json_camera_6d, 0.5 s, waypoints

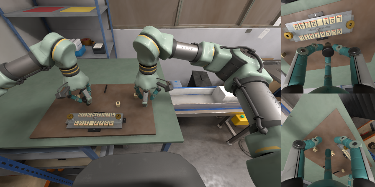R 24 25 491, 0 71 71, -93 26 -26, 38, tips 0 -27 146, 23 14 147, -23 13 147. L -258 25 522, -1 70 72, -94 25 -25, 30, tips 0 22 147, 20 -11 146, -20 -12 146. Base. Head -3 45. Camera 1430, 0 -71 -71
{"right": {"position": [0.024, 0.025, 0.491], "rotation": [0.374, 0.657, -0.655, -0.928, 0.263, -0.265], "gripper": 0.038, "thumb": [0.000, -0.027, 0.146], "index": [0.023, 0.014, 0.147], "middle": [-0.023, 0.013, 0.147]}, "left": {"position": [-0.258, 0.025, 0.522], "rotation": [0.352, 0.674, -0.650, -0.936, 0.245, -0.252], "gripper": 0.030, "thumb": [0.000, 0.022, 0.147], "index": [0.020, -0.011, 0.146], "middle": [-0.020, -0.012, 0.146]}, "base": [0.000, 0.000, 0.000], "head": [-0.060, 0.782]}

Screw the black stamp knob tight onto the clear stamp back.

{"right": {"position": [0.024, 0.025, 0.491], "rotation": [0.373, 0.657, -0.655, -0.928, 0.264, -0.264], "gripper": 0.038, "thumb": [0.000, -0.026, 0.146], "index": [0.023, 0.014, 0.147], "middle": [-0.023, 0.014, 0.147]}, "left": {"position": [-0.227, 0.065, 0.495], "rotation": [0.393, 0.656, -0.645, -0.920, 0.271, -0.284], "gripper": 0.015, "thumb": [0.000, 0.018, 0.145], "index": [0.017, -0.007, 0.145], "middle": [-0.016, -0.009, 0.145]}, "base": [0.000, 0.000, 0.000], "head": [-0.059, 0.782]}
